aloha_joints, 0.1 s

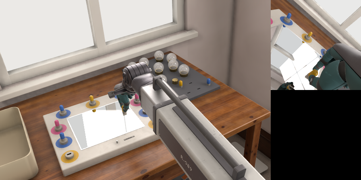R joints 26 97 73 0 -57 0, 657 -283 898, 5 -3 -100, 90 -44 5, 0, tips 16 40 121, 15 65 123, 7 33 70, -8 29 64, -17 31 56. Torso joints 526. Base. Camera -5 374 1566, 57 -62 -54, -78 -62 -10
[0.458, 1.691, 0.073, 0.000, -0.993, -0.008, 0.00, 0.016, 0.040, 0.121, 0.015, 0.065, 0.123, 0.007, 0.033, 0.070, -0.008, 0.029, 0.064, -0.017, 0.031, 0.056, 0.526, 0.000, 0.000, 0.000]

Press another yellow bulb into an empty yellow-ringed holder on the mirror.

[0.359, 1.696, 0.060, -0.078, -0.990, 0.118, 0.00, 0.017, 0.052, 0.116, 0.017, 0.053, 0.120, 0.007, 0.032, 0.070, -0.008, 0.029, 0.062, -0.016, 0.031, 0.057, 0.526, 0.000, 0.000, 0.000]
